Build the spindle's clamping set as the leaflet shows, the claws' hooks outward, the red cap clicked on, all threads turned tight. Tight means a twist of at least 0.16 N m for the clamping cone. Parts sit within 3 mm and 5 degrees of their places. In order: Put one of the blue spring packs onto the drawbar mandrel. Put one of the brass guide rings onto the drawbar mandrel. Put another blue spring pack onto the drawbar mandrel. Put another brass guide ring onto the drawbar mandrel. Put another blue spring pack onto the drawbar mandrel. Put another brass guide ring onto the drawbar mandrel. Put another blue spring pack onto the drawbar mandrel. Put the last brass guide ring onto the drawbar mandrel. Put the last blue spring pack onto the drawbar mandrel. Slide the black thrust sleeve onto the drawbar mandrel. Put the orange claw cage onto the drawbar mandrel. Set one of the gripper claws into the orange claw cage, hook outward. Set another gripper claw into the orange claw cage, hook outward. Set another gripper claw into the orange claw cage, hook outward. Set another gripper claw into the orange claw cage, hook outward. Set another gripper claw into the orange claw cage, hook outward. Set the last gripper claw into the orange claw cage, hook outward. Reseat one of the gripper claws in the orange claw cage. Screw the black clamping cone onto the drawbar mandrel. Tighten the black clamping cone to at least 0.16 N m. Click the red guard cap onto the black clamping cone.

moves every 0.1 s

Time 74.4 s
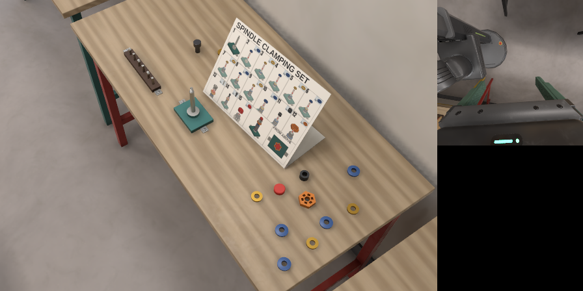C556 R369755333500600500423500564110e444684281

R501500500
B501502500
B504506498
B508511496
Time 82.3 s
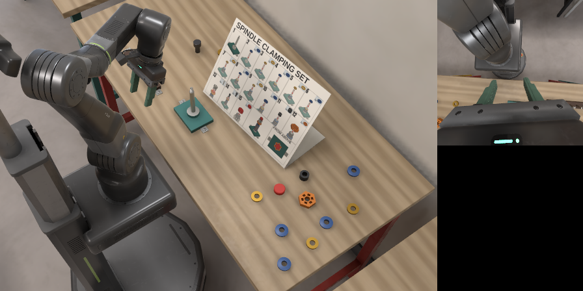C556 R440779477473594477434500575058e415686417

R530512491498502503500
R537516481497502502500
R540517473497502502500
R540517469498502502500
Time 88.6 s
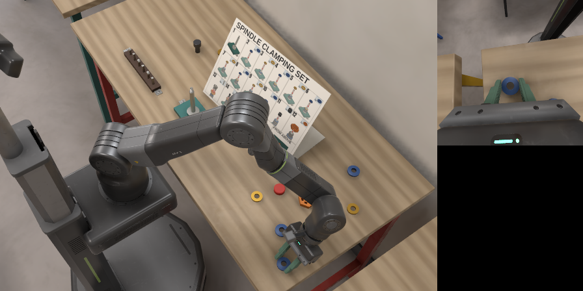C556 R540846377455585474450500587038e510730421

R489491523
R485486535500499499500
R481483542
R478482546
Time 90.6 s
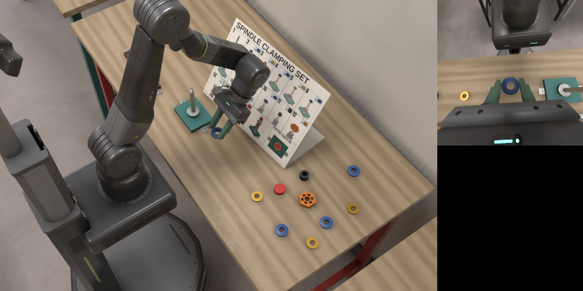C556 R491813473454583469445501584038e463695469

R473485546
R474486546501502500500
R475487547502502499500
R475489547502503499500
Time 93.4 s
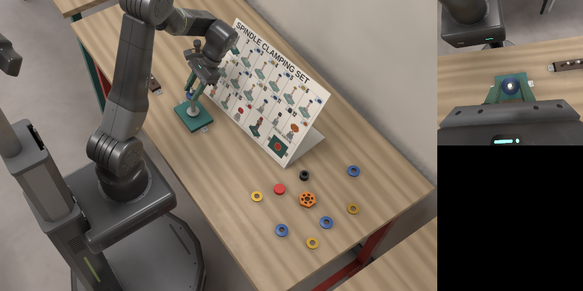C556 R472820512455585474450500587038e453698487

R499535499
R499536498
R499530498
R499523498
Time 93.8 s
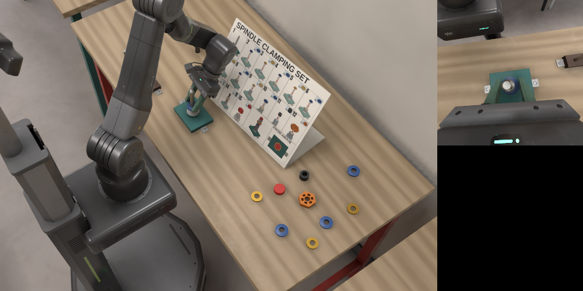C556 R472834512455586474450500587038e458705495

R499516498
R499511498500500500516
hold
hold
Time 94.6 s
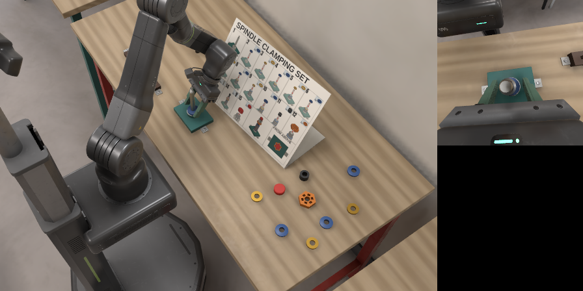C556 R472839511455586474450500587054e461708498

hold
hold
R508492502
R517484503
R527478496501501499500
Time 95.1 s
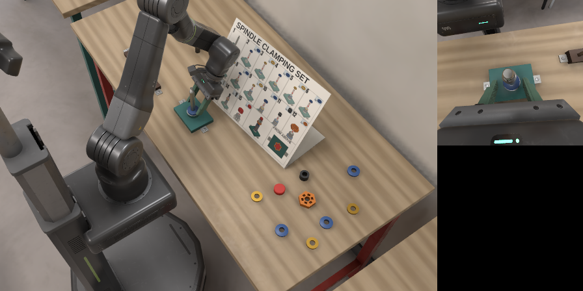C556 R475835512455586474450500587054e461707497

R533474488
R535472480501501499500
R535474475501501498500
R534477470
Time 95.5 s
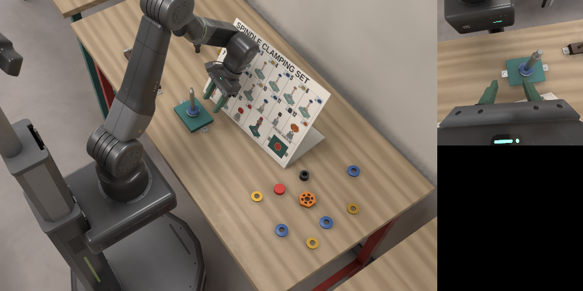C556 R490824505456587477452499588054e465703487

R533479467500500498500
R532483464500499498500
R530487462
R528490459501499499500
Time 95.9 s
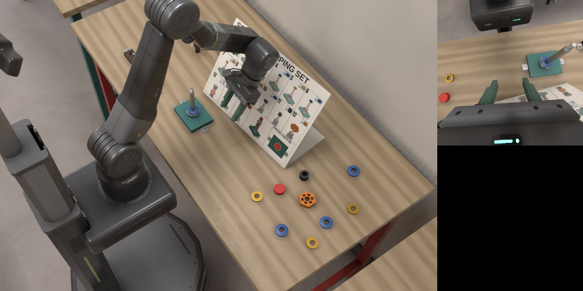C556 R504817490458588477451500587054e468700477

R526494457
R523499455500499499500
R521504454
R517509453499499500500
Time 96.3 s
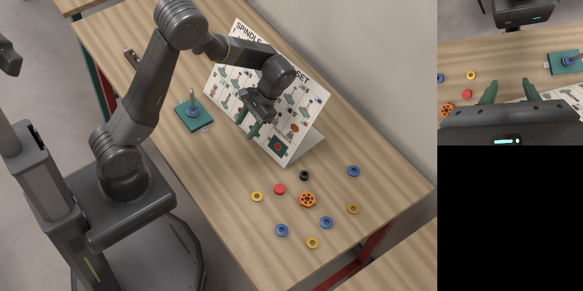C556 R515816471459588478451499587054e474700468

R514513453499499501500
R511517454499499501500
R508520454498499501500
R506523456498500502500
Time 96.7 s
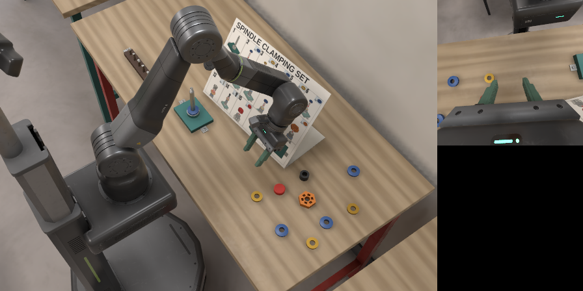C556 R520823450458587476450499586054e483704461

R504524459
R504522465499500501500
R502518473
R501513481
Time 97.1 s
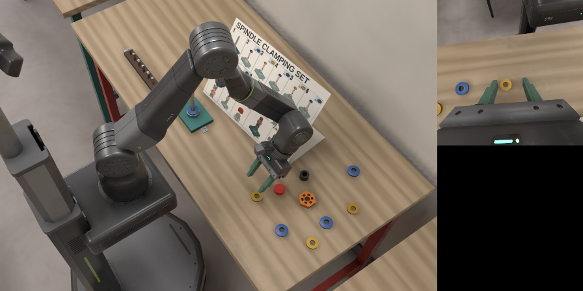C556 R522833435455586475450499587054e492710455

R501509488
R500504494499500500500
hold
hold
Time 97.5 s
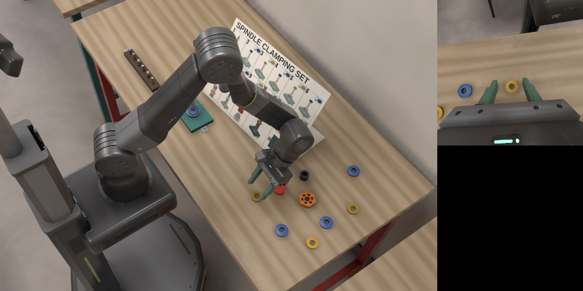C556 R523836432455586474450500587054e495711454

hold
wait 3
R498499501
R498499502
hold
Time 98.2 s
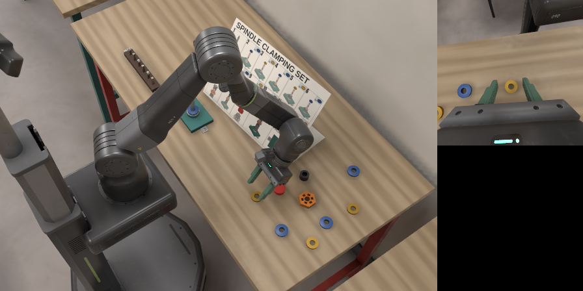C556 R523835432455586474450500587054e494711454

hold
hold
R499508500
R499517500
R499522500
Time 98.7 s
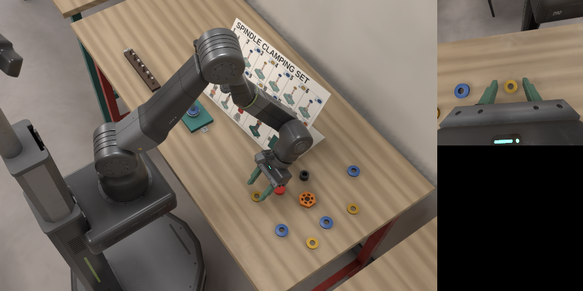C556 R523839432455586474450500587054e497714454

R499520501
R499516501500499499500
R499510500
R499504500500500500500
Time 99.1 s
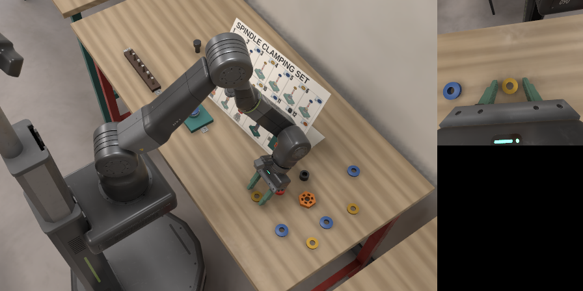C556 R523846432456586474449500586054e501718455

R499501500
hold
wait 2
R499499500500500500476
hold
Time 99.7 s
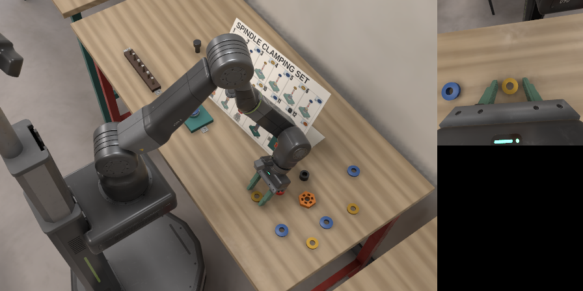C556 R523847432455586474450500586054e501718455

hold
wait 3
R499499500500500500496
hold
hold
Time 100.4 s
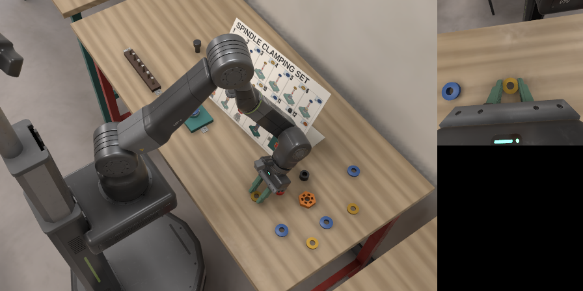C556 R523847432455586474450500586033e501718455

R493494508
R486487518
R479481527
R475477532
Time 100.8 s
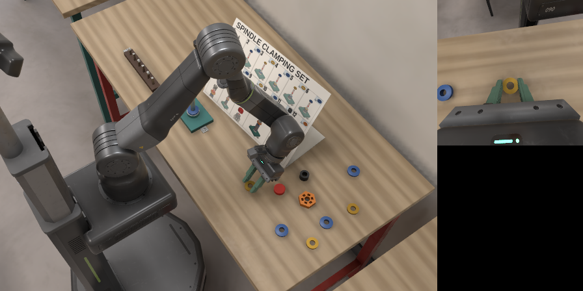C556 R517841441455586474449500586032e496714459

R473475535499501501500
R472475536
R472475537500500501500
R473475537500499501500
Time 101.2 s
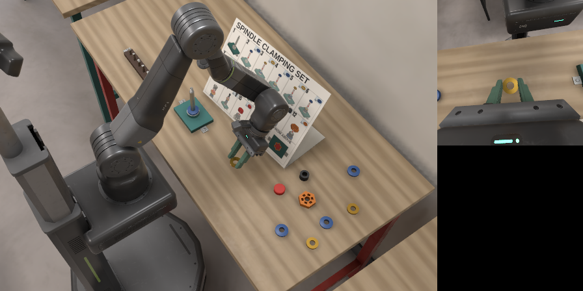C556 R505830457455585473449501586032e482705467

R474476538500498501500
R474476538
R475475538501499501500
R476475538501499500500
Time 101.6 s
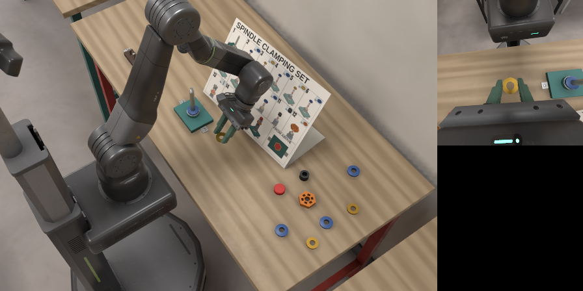C556 R495820473455585472447500585032e469698471

R476476538
R475476539
R475476539
R475478540
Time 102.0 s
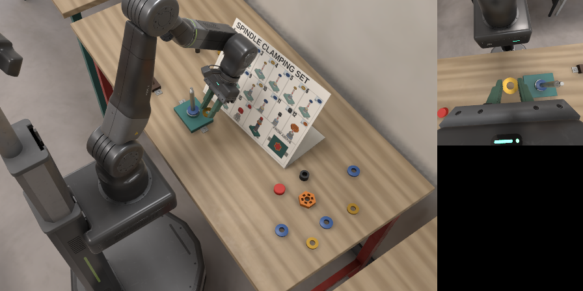C556 R484810490456585472447500585032e456694474

R475482541501501499500
R475487540501502499500
R478493535501503500500
R483499529
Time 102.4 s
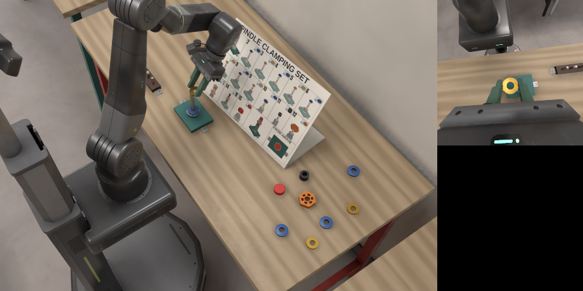C556 R474806506456586473449500586032e449692476

R488502521
R492503513
R496502506
hold
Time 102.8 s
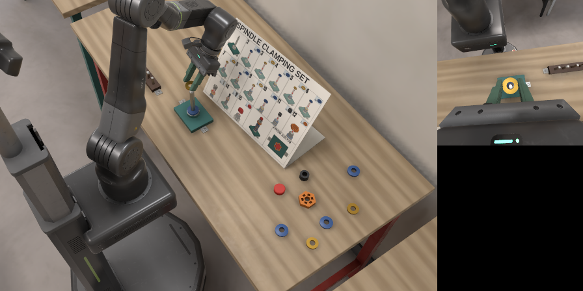C556 R472807512455586474449500586032e448694480

hold
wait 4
R500500498
hold
R500499498
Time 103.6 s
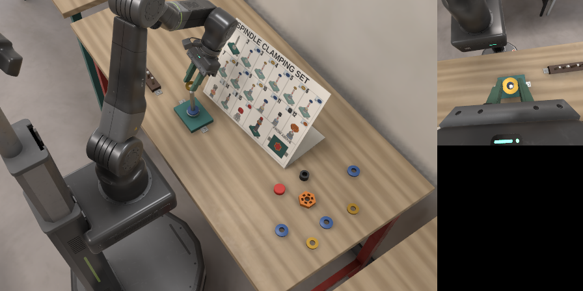C556 R472807511455586474449500586032e448694480

hold
hold
R500506500
R500513501
